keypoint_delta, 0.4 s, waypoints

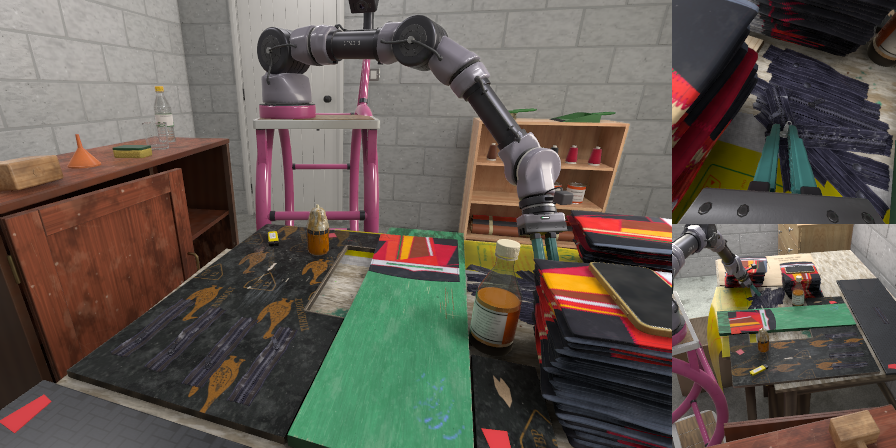R 434 360 629, 3 83 -55, -100 6 3, 11. Camera 381, 0 35 94, 100 0 0

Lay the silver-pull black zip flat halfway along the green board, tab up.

R452366501495499501504499501
